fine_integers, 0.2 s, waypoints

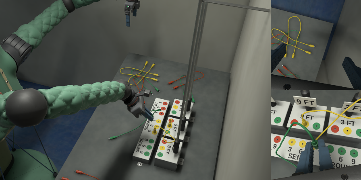R 816 142 166, 61 16 -77, 35 -93 8, 11. L 539 719 303, 0 0 -100, 0 100 0, 110. Base. Camera 1032 -835 1249, -21 71 -68, 95 30 1
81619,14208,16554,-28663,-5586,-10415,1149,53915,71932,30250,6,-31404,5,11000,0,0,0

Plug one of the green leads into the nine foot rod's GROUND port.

83516,14120,15154,-27736,-4923,-11234,0,53941,71926,30232,6,-31410,1,11000,-9,3,2
